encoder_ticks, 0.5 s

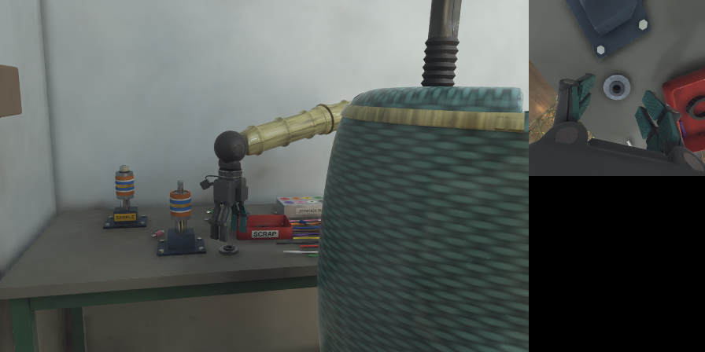R joints 114 57 64 127 97 78 -114, 580 -223 61, 0 1 -100, 1 -100 -1, 78. Torso joints 608. Base. Camera -58 634 433, 52 -83 -20, -85 -53 3
3343,2699,2779,3498,3150,2933,754,78,608,0,0,2048

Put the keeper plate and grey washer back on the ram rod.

3313,2692,2755,3495,3109,2899,762,68,608,0,0,2048
